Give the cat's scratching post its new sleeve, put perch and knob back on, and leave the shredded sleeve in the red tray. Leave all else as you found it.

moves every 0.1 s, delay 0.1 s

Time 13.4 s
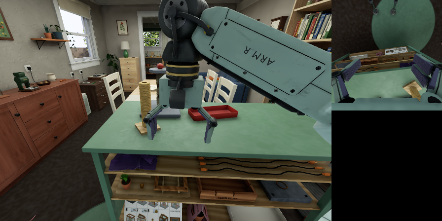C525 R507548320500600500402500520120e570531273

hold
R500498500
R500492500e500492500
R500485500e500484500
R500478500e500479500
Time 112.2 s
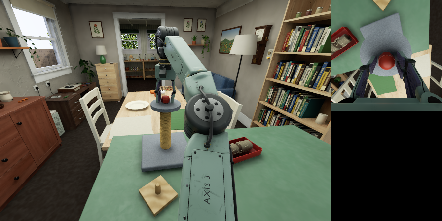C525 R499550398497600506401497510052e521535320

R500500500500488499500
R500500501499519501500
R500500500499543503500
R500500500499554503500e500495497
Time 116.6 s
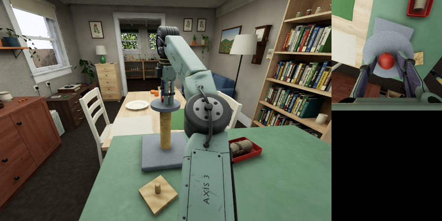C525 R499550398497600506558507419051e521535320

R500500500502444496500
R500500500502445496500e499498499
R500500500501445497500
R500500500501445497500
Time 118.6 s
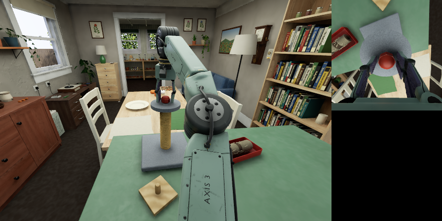C525 R499550398497600506401496509051e521535320

R500500500500488499500
R500500501499519501500e497496497
R500500500499543502500
R500500500499554503500
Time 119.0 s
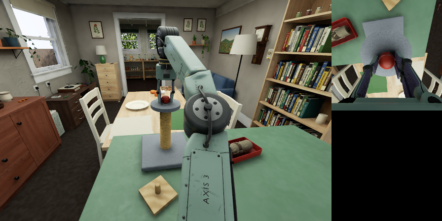C525 R499550398497600506400497508040e521535320

R500500500498557504500
R500500500498556505500
R500500500499557505500
R500500500499557505500
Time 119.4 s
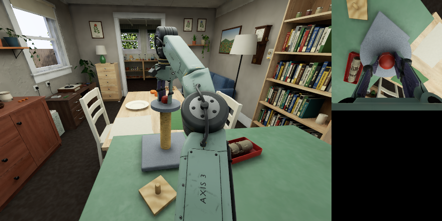C525 R499550398499600505439495579040e520533319

R500500500500555505500
R500500500500556505500e506502500
R500499500500555504500
R500499500499557504500
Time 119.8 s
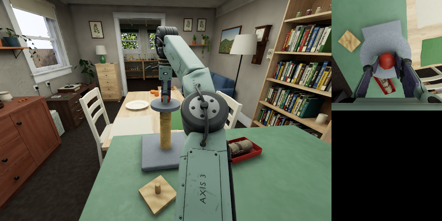C525 R499550398498600505517495598040e520533319

R500499500499556504500
R500499500499555504500
R500499500498556504500e500502501
R500499500498556505500
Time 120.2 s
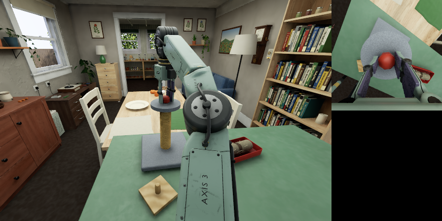C525 R499550398498600507584498555040e521533318

R500499500498557505500
R500499500498555506500
R500499500498555506500
R500498500499557506500e501503503
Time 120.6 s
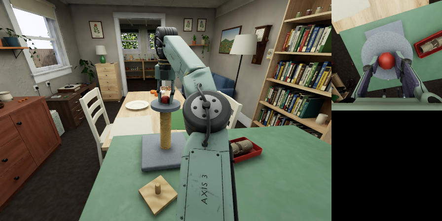C525 R499550398499600506597503475040e521533318

R500498500499556505500
R500498500499556505500
R500498500500556505500
R500498500500555505500
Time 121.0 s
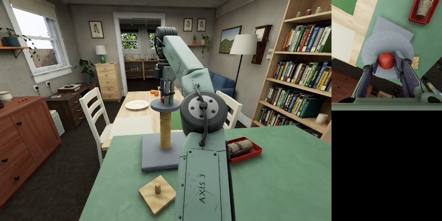C525 R499550398499600505546505411040e519534319

R500498500500555505500
R500498500500556504500e506501499
R500498500500555504500
R500498500499557504500
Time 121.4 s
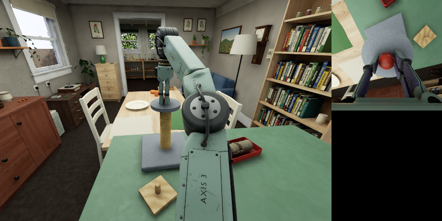C525 R499550398498600505467504406040e520534319

R500498500499553504500
R500498500499533502500
hold
hold
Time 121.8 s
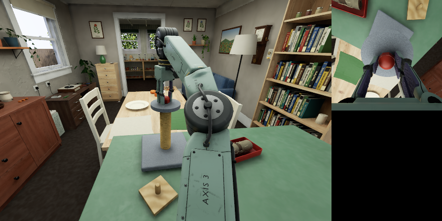C525 R499551398498600506419502442040e522533318

R500498500500500501500
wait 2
R500498500500498501511
R500498500500493501500
R500498500500477500500
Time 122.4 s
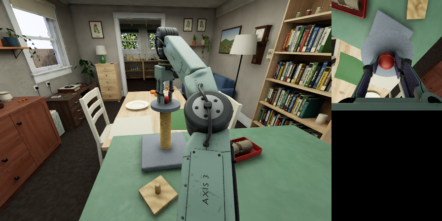C525 R499550398498600506420502441041e522533318

R500498500501460498500
R500501500501452497500
R500501500501451497500
R500500500502450497500
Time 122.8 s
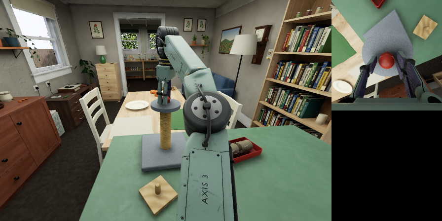C525 R499550398497600506465504406051e521533319

R499500500502450497500
R500500500501451497500
R500500500501451497500
R500500500502451497500
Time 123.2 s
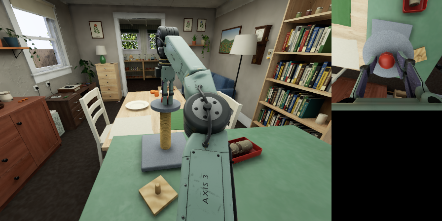C525 R499550398497600506538506408051e521534319

R500500500502451497500
R500500500501450497500
R500500500501450497500
R500500500502450497500
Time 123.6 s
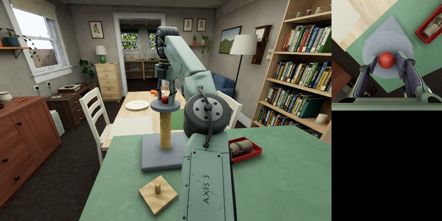C525 R499550398497600506590505457051e521535320

R500500500502451497500
R500500500501450497500e498498498
R500500500501454497481
R500500500501469498500
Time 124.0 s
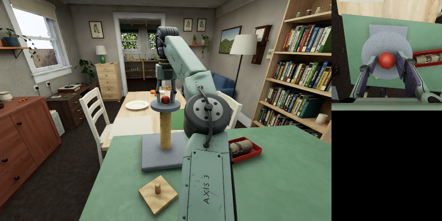C525 R499550398497600506596501528051e521535320

R500500500500489500500
R500500500499518502500
R500500500499542503500
R500500500499553503500
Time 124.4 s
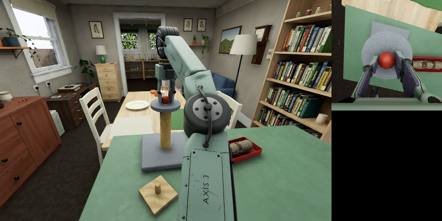C525 R499550398497600506596502528040e521535320

R500500501498555503500
R500499501498556504500
R500499500499555505500
R500499500500554505500
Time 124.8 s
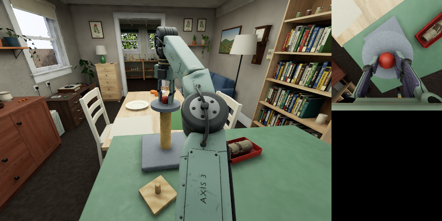C525 R499550398499600505586504449040e520534319

R500499500500554505500
R500499500500554505500
R500499500500552504500e504502500
R500499500500545503500
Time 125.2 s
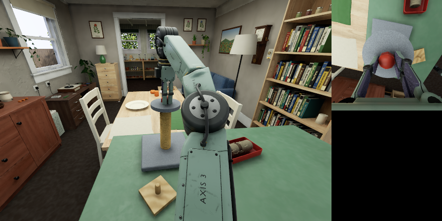C525 R499550398498600505523506403040e520533319

R500499500500538503500
R501499500500532503500
R501499500500526502500
R500499500500520501500
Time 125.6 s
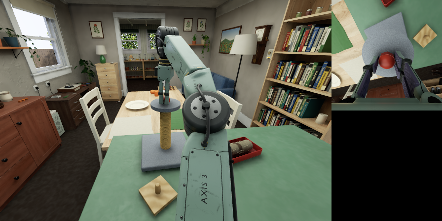C525 R499550398497600506472504404041e521533319

R500499500500513501500
R499499500501507501500
hold
hold
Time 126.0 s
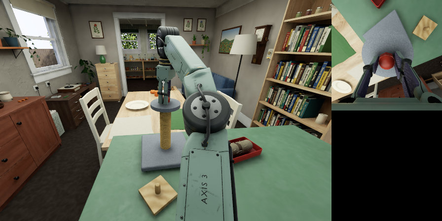C525 R499550398497600505457504410040e521533319

R499499500500501500522
hold
R499499500501501500500
hold
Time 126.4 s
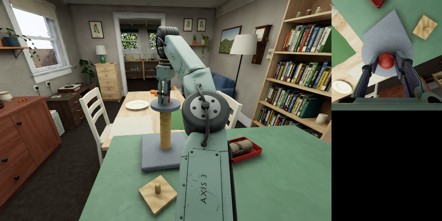C525 R499550398497600505457504410047e520533319

hold
R500500501
R500500500500500500504
R500500500
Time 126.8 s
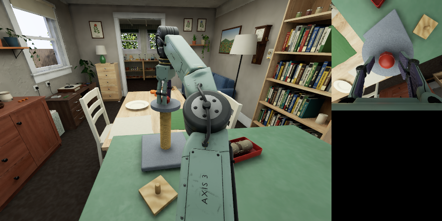C525 R499550398497600506456504410062e521533319

hold
hold
R500498500500500500503
R501488499503500503500e506500499
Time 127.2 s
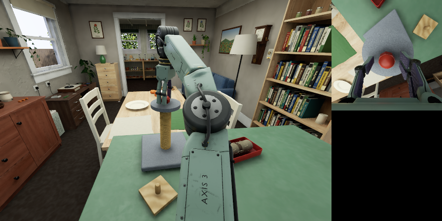C525 R499550398497600506456504410067e521533319

R504479497506500506500e517498494
R518478489507500507500e537497485
R531482480506500506500
R541488473505500505500
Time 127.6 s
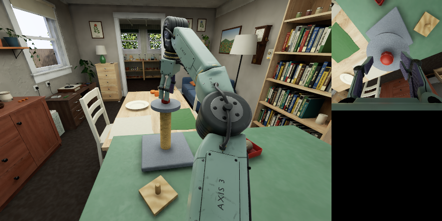C525 R506541394489598515456509411069e534532313

R544491471503500504500
R544494471502500504500
R541494474502500503500
R532496479502500502500
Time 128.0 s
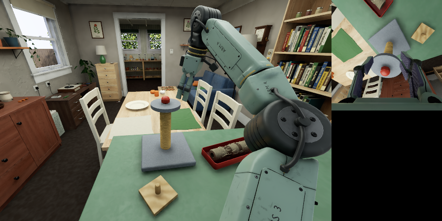C525 R522539383484597520455511411069e550532303

R522497485501500502500
R511499493
R504500498
hold
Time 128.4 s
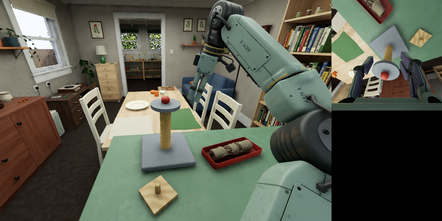C525 R530537378482596522455511412069e559533295

hold
hold
hold
hold
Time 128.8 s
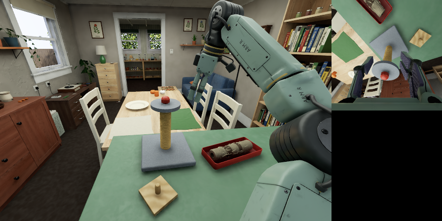C525 R530537378482596521455511412069e559533295

hold
hold
hold
hold
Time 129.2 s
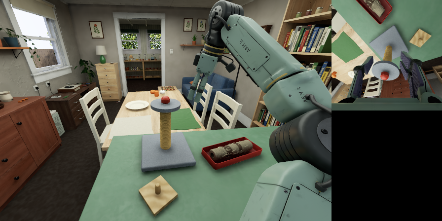C525 R530537378482596521455511412069e559533295

done
